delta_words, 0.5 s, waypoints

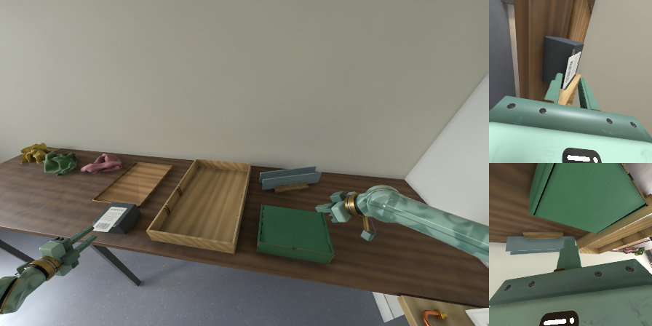R 277 489 378, -38 77 51, -80 0 -60, 0. L -577 578 330, 10 30 95, 4 -95 30, 31. Base. Head 8 37. Camera 671, 0 60 80, 100 0 0

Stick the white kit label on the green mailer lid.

R right 0 L right 3 down 12 away 27 tipaway 0 B500500500
